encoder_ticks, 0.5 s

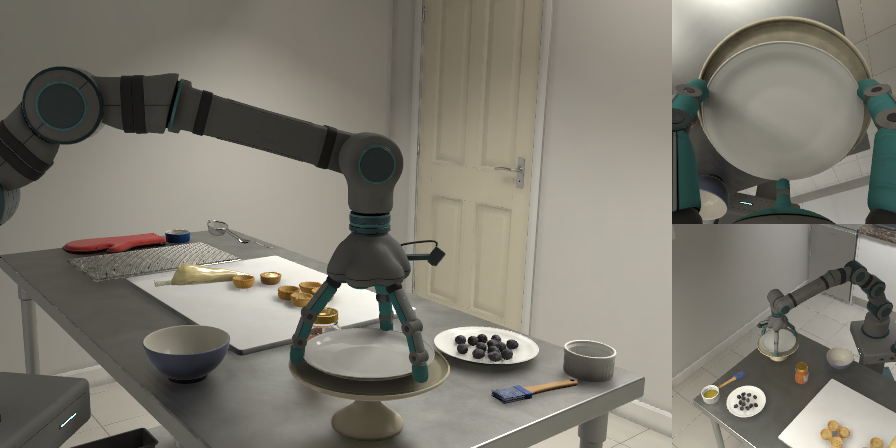R joints -19 25 10 71 0 74 120, 637 139 119, 1 0 -100, -19 -98 0, 184, tips 0 -106 178, 91 51 178, -92 51 178. Camera 735 -858 507, -14 97 -19, 99 15 1
1833,2330,2156,2856,2048,2893,3411,184,0,-106,178,91,51,178,-92,51,178

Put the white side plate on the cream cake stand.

1834,2329,2160,2861,2048,2886,3410,184,0,-109,177,94,53,178,-94,53,178
